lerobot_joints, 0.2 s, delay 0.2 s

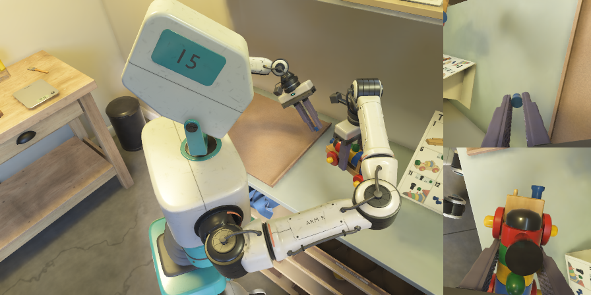R joints 100 12 -82 75 -83 103 -36, 499 -36 204, 0 -1 -100, 99 17 0, 52. L joints 92 65 -97 96 -61 52 -113, 537 218 124, 28 -61 -74, -63 47 -62, 17. Torso joints 315. Base. Camera -5 -581 987, 15 69 -70, 94 -32 -12
{"right_j1.pos": 100.1, "right_j2.pos": 12.3, "right_j3.pos": -81.8, "right_j4.pos": 74.8, "right_j5.pos": -83.4, "right_j6.pos": 102.8, "right_j7.pos": -35.7, "right_grip.pos": 40, "left_j1.pos": 92.4, "left_j2.pos": 64.9, "left_j3.pos": -97.0, "left_j4.pos": 96.2, "left_j5.pos": -61.0, "left_j6.pos": 52.2, "left_j7.pos": -113.4, "left_grip.pos": 14, "t1.pos": 314.5, "forward.pos": 0.0, "left.pos": 0.0, "turn_left.pos": 0.0}

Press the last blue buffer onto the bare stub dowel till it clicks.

{"right_j1.pos": 100.3, "right_j2.pos": 12.2, "right_j3.pos": -81.8, "right_j4.pos": 74.8, "right_j5.pos": -83.4, "right_j6.pos": 103.0, "right_j7.pos": -35.6, "right_grip.pos": 32, "left_j1.pos": 78.0, "left_j2.pos": 72.0, "left_j3.pos": -87.4, "left_j4.pos": 107.6, "left_j5.pos": -38.3, "left_j6.pos": 37.0, "left_j7.pos": -130.8, "left_grip.pos": 0, "t1.pos": 314.7, "forward.pos": 0.0, "left.pos": 0.0, "turn_left.pos": 0.0}
